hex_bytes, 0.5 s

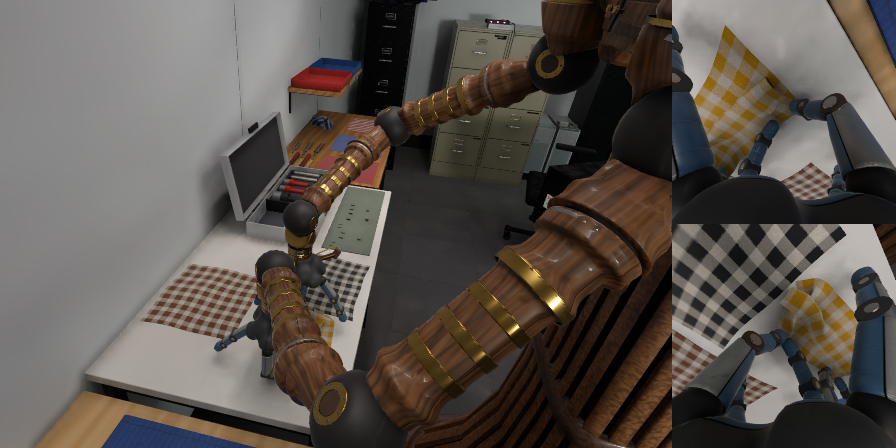R -54 773 805, 0 100 -1, -21 -1 -98, 0, tips 0 -9 180, 118 0 176, 0 9 180, -116 0 177. L -94 801 644, -1 100 -1, -21 -1 -98, 29, tips 0 24 178, 146 0 158, 0 -24 179, -146 0 157. Base. Camera 1640, 3 53 85, 100 -6 0

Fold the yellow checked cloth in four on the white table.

800800800800800800FFF8008008008008008008008008008008008007FD805804800800800E818007A07FC8008008007FB8547F6800800800800800800
